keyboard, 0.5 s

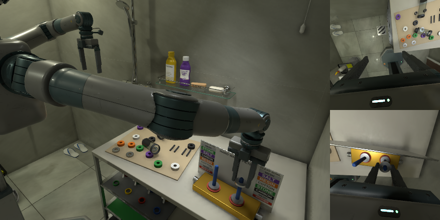R 296 540 546, -1 100 0, 75 0 -67, 42. L -420 233 1082, 0 100 0, 82 0 -57, 128. Base. Camera 678, 0 41 91, 100 -1 0

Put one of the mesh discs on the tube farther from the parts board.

R> a1 f63 z13
